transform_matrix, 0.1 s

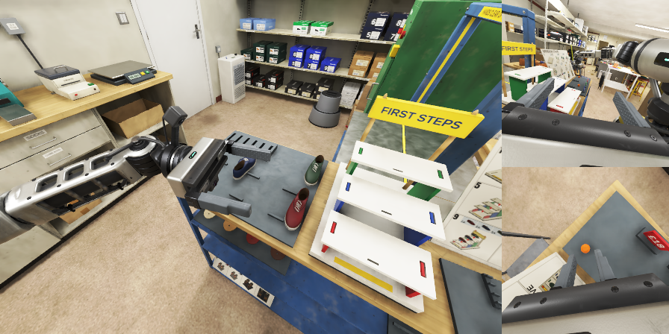R 105 -764 927, -30 -17 -94, -49 87 0, 34. L 317 -5 1128, -30 -95 3, -95 30 0, 110. Base. Camera 122 1 1340, 72 0 -69, 1 -100 0
right matrix: -0.816 -0.494 -0.300 0.105 -0.464 0.869 -0.169 -0.764 0.344 0.001 -0.939 0.927; gripper: 0.034
left matrix: 0.005 -0.955 -0.298 0.317 0.032 0.298 -0.954 -0.005 0.999 -0.005 0.032 1.128; gripper: 0.110
base: 0.000 0.000 0.000

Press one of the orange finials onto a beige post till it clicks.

right matrix: -0.816 -0.494 -0.299 0.099 -0.465 0.869 -0.169 -0.767 0.343 0.001 -0.939 0.904
